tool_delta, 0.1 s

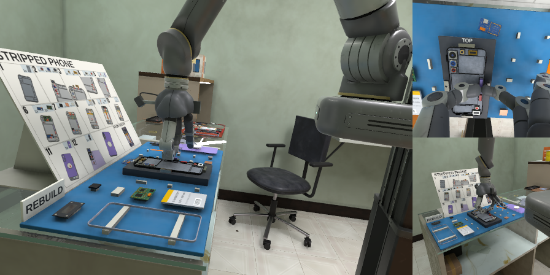R -72 199 651, 1 100 0, 11 0 99, 0, tips 0 -13 158, 30 118 163, 0 10 160, -30 120 161. Base. Camera 240, 2 21 98, 100 -10 0

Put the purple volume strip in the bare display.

R500500505500500500500t500500499i500504496m500499499r500503498 B500500500
